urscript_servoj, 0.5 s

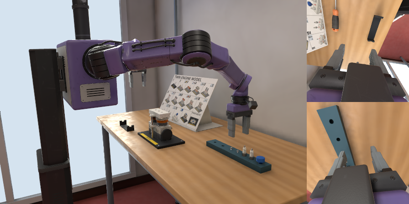R joints 103 44 52 76 -51 -77 -42, 587 -324 80, -1 0 -100, 100 -2 -1, 64. L joints 120 73 69 130 -42 -111 1, 389 257 239, -1 1 -100, -100 2 1, 66. Torso joints 796. Base. Camera -155 -1070 416, 43 88 -19, 90 -44 -4
servoj([1.7985, 0.7644, 0.9103, 1.3299, -0.8906, -1.3414, -0.7276]) # right
rq_move(81) # right
servoj([2.0969, 1.2757, 1.2097, 2.2690, -0.7367, -1.9405, 0.0102]) # left
rq_move(77) # left
set_torso([0.796])
set_base([0.000, 0.000, 0.0000])

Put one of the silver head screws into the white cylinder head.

servoj([1.7983, 0.7644, 0.9104, 1.3300, -0.8920, -1.3397, -0.7278]) # right
servoj([2.0965, 1.2759, 1.2100, 2.2694, -0.7387, -1.9392, 0.0098]) # left
set_base([-0.049, 0.000, 0.0002])
